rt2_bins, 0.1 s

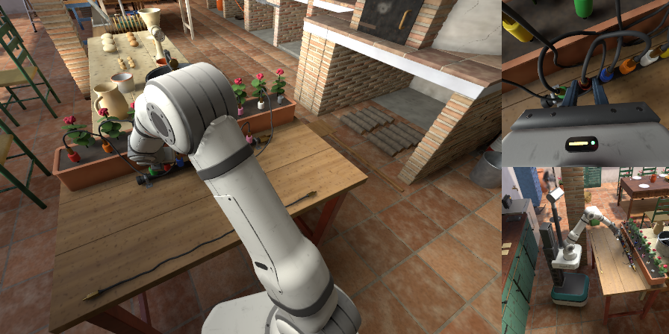R 653 298 876, 60 -3 -80, -7 -100 -1, 27. Base. Camera 3 131 1446, 68 -16 -71, -23 -97 0

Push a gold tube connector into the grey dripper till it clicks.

0 124 129 133 128 128 128 193 128 128 128
